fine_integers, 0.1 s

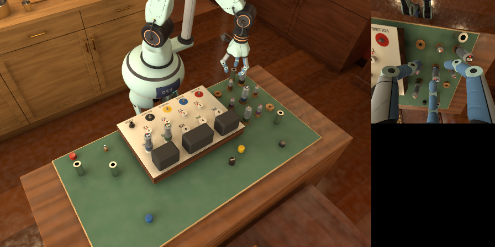R 308 190 167, 0 -1 -100, 38 92 -1, 53, tips 0 -34 147, 30 17 146, -29 17 146. Base. Camera 1014 -583 999, -52 38 -77, 57 82 3
30785,18985,16658,-6121,-30810,229,5253,0,-3428,14671,2977,1725,14624,-2943,1724,14618,0,0,0

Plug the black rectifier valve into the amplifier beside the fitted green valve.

29479,24208,16120,-5755,-30849,44,5316,0,-3503,14674,3065,1780,14633,-3035,1775,14629,-11,2,0
